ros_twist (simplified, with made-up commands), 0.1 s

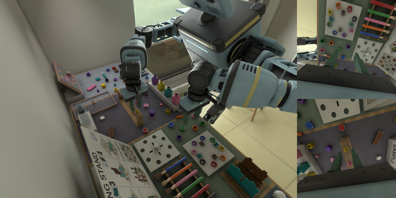R 567 91 120, 0 0 -100, 100 9 0, 29. L 410 303 172, 0 0 -100, 100 10 0, 48. Base. Camera 728 602 666, -30 -67 -68, -90 43 -3

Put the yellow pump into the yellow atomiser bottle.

right_twist: {linear: {x: 0.002, y: -0.005, z: -0.069}, angular: {x: 0.00, y: 0.00, z: 0.00}}
right_gripper: {position: 0.029}
left_twist: {linear: {x: 0.000, y: 0.000, z: 0.000}, angular: {x: 0.00, y: 0.00, z: 0.00}}
left_gripper: {position: 0.048}
cmd_vel: {linear: {x: 0.000, y: 0.000}, angular: {z: 0.00}}
